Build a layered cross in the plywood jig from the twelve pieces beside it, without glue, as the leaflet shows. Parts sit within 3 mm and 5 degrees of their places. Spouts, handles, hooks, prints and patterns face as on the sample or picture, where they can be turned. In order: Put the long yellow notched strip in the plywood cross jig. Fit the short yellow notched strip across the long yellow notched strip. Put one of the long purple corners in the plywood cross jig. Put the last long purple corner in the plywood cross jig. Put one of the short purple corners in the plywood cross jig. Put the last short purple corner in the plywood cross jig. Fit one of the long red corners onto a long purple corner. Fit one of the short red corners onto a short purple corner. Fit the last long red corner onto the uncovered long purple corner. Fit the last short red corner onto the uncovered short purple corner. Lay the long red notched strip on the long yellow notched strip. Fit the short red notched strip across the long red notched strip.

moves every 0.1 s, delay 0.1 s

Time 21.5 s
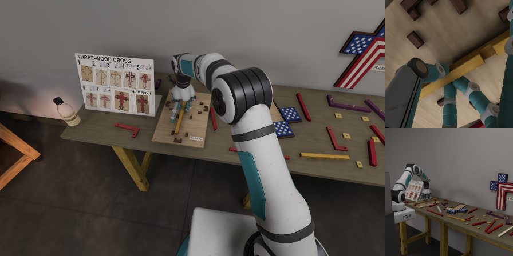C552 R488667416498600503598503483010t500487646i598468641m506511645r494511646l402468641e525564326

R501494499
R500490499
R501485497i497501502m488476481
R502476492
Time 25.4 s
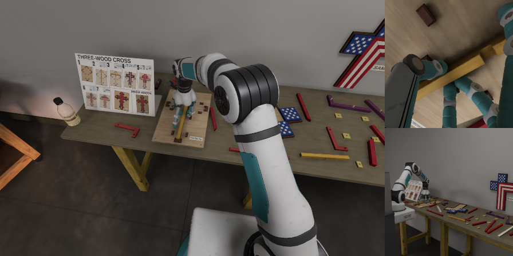C552 R490667408498600499599501485017t500483646i589471645m509514645r492514645l411471645e526560323

R512467500501502500500i502499499l498499499
R524463502502506501500t500497501i511496494m502502501r497502501l489496494
R541468503506510502500t500495501i516495491m503504501r496504501l484495491
R555479502510513503500i515495490l485495490
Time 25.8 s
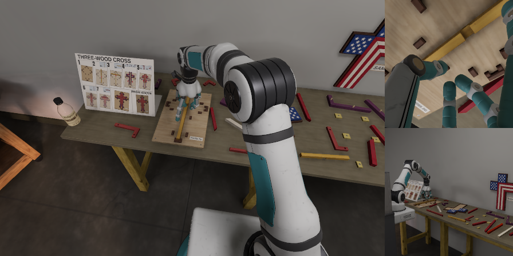C552 R500653410497600504597504477021t500481647i599468640m510515646r490515646l401468640e532552318

R561488500513514504500t500497500i512496491m502503501l488496491
R562494498516515504500i509497493l492497493
R562497495517515504500l495498495
R562499492517515503500m501500500r499500500l498499498
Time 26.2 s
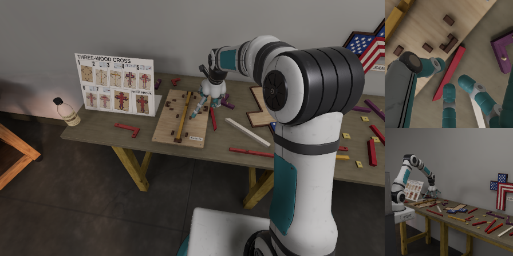C552 R526650411494596527589518458027t500478647i612464630m512518646r488518646l390464632e544540305

R561500490517516503500i501500499
R560500488516516502500l496499496
R560500484514515501500l498500498
R559500482512515501500l498500498
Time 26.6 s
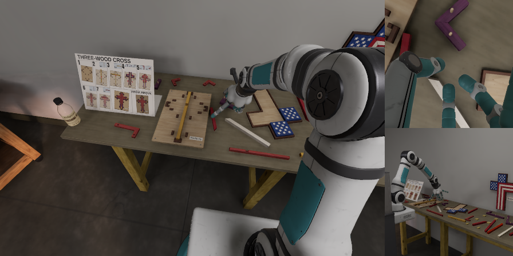C552 R552650407499587550577532445028t500478647i612464629m513517646r487517646l389464631e552534294

R559500480509516501500l497499497
R558500477505516501500
R557499475501516502500
R556499473497516503500
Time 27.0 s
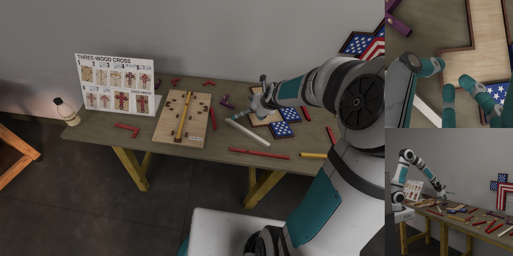C552 R577650398509582556561540431028t500478647i613464629m513517646r487517646l389464630e557532287

R555499470492516504500
R554499467489517505500
R552499465486517506500
R550499463483517508500
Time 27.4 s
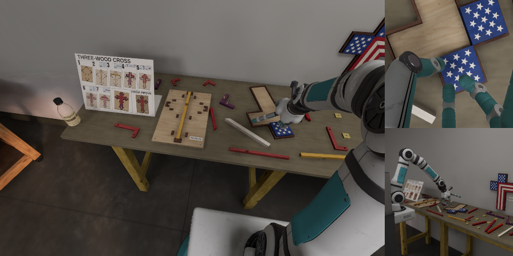C552 R600650384514590541539532414028t500478647i613464629m513517646r487517646l388464630e561531284

R548499461482517509500
R546499459481518510500
R543502456482518511500
R540507455484518510500
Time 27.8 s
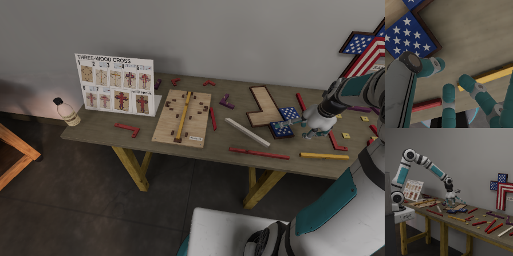C552 R620651366507599513511512401028t500478647i613464629m513517646r487517646l388464630e569534287

R532518461488515508500
R522528470493511505500
R511529483496506502500
R503523493
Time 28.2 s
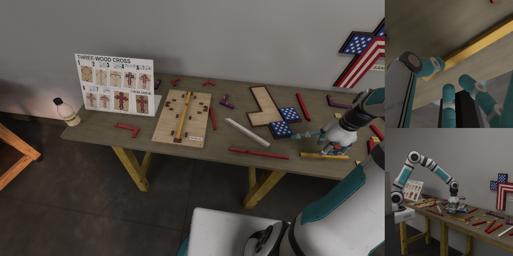C552 R630661353499600501494501400028t500478647i613464629m513517646r487517646l388464630e577537291

R500513499
hold
hold
R499499499
hold
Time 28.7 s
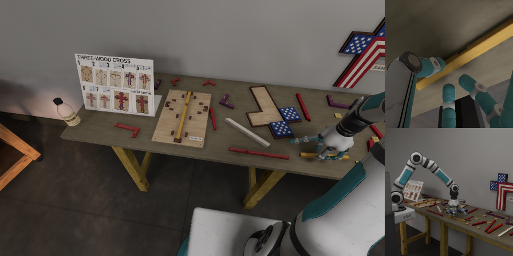C552 R630665353500600500494500400028t500478647i613464629m513517646r487517646l388464630e579539292

hold
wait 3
R499505499
R499510499
R499511499
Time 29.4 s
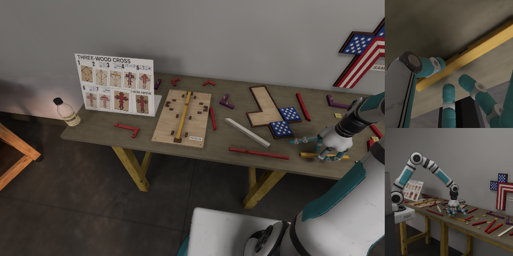C552 R630667353500600500494500400028t500478647i613464629m513517646r487517646l388464630e579539293

R499508499
R499505499
R500503499
hold
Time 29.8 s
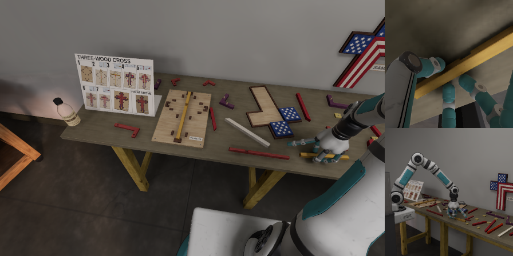C552 R630670353500600500494500400028t500478647i613464629m513517646r487517646l388464630e580540295

R500500499
Rt500502500m499499500r501499500l499500499
Rt500505500m497496500r503496500
hold
Rt500505500m497496500r503496500l498499498
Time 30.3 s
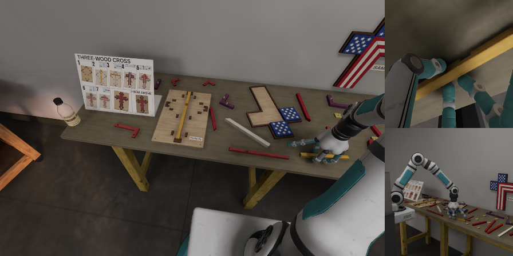C552 R630670353500600500494500400021t500482647i613464629m511515647r489515647l389464631e580540295

Rt500505500m497496500r503496500
Rt500505500m497496500r503496500
Rt500501499m499499499r501499499
Rt500513492i497501502m493490493r507490493l501500500
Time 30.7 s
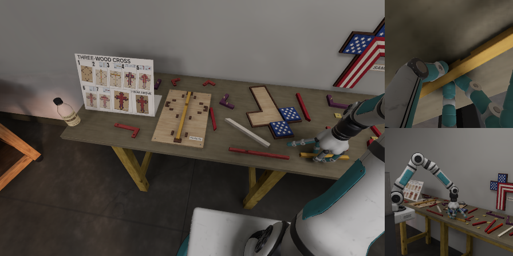C552 R630670353500600500494500400015t500485648i613464629m509513647r491513648l388464630e580540295

Rt500525482i494502505m487481485r513481485l503501503
Rt500532475i494502505m484476479r516476479l506502505
Ri494502505m486477480l506502505
Ri494502505m487477481r513477481l506502505
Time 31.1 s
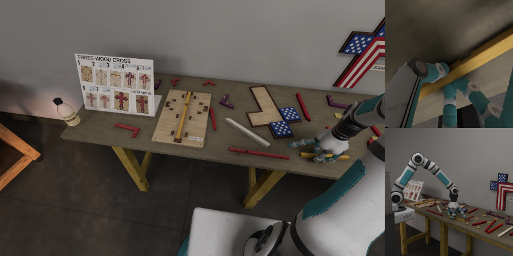C552 R630670353500600500494500400010t500487646i606466635m506511645r494511645l394465635e580540295

Ri494502504l506502505
Ri494502504r513476481
Ri493502504m488477481r512476481
Ri493502504
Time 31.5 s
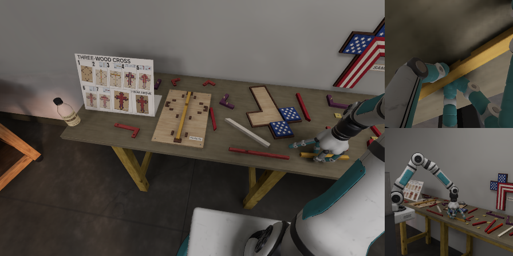C552 R630670353500600500494500400010t500487646i599468640m506511645r494511645l400467640e580540295

R500498499i493502504m488476481
R500495499
R500489499i495502503
R500481500
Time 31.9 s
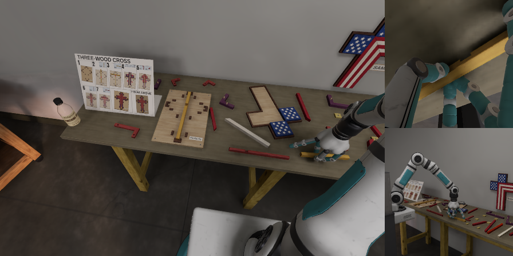C552 R630668353500600500494500400010t500487646i592470644m506511645r494511645l400467640e580539294

R499467501m489476481r511476481
R497455503501497499500
R491452514503488497500
R484457526505479495500
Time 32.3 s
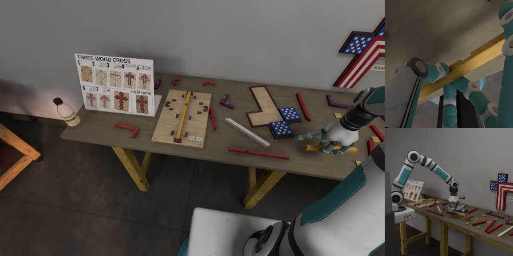C552 R628652356502600502501502400010t500487646i590471645m506511645r494511645l400467640e573535287

R478468533508475492500t500531475i499500500m490475481r510475481
R475478533511473490500
R474485531512473489500
R473488531512474488500
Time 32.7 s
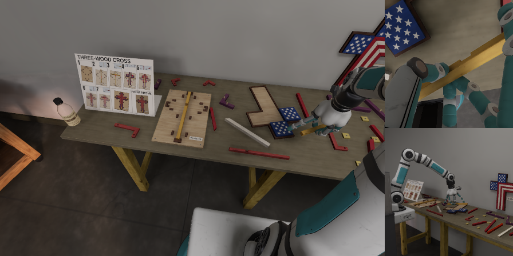C552 R618641371512597519541513410010t500487646i589471645m506511645r494511645l400467640e564531282

R472491531513475487500
R470493530513474487500m491475482r509475482
R468496529512474486500
R467498529512474486500
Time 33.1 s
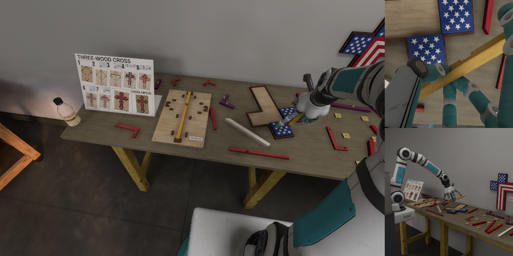C552 R605638385519589542574515435010t500487646i589471645m506511645r494511645l400467640e559530278

R464499529511474486500
R461500529509474486500
R456500529505473486500
R453500530502472486500m492475482r508475482
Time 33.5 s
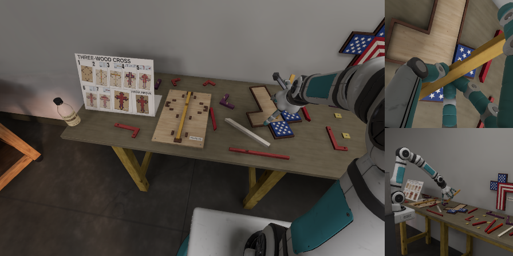C552 R588638398516579560596503471010t500487646i589471645m506511645r494511645l400467640e556530280

R451499529499472487500
R449499527496472488500
R448498525492472489500
R448499522489472490500m493475483r507475483
